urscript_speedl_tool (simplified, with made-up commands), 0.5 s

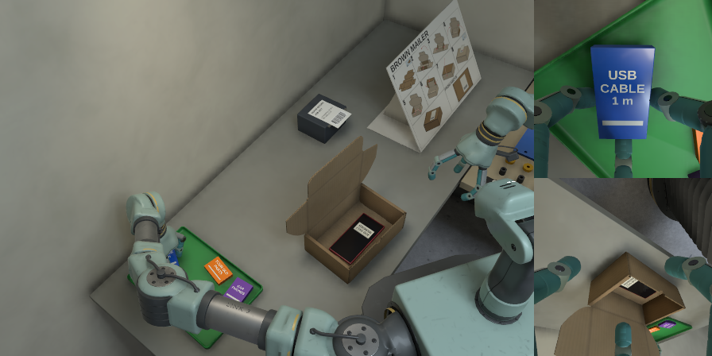R 382 1019 799, -34 94 -5, -51 -22 -83, 88, tips 0 -52 147, 45 26 147, -45 26 146. L -352 1169 684, 0 100 0, 65 0 76, 52, tips 0 34 146, 29 -17 146, -29 -16 146. Base. Camera 1208, -6 77 63, 100 8 0

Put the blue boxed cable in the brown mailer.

right: speedl(in_tool([0.000, 0.000, 0.000, 0.00, 0.00, 0.00]), a=5)
right: rq_move(96)
right: set_thumb([0.000, 0.000, 0.000])
right: set_index([0.000, 0.000, 0.000])
right: set_middle([0.000, 0.000, 0.000])
left: speedl(in_tool([-0.001, 0.000, -0.056, 0.00, 0.00, 0.00]), a=5)
left: rq_move(189)
left: set_thumb([0.000, 0.000, 0.000])
left: set_index([0.000, 0.000, 0.000])
left: set_middle([0.000, 0.000, 0.000])
set_base([0.000, 0.000, 0.000])
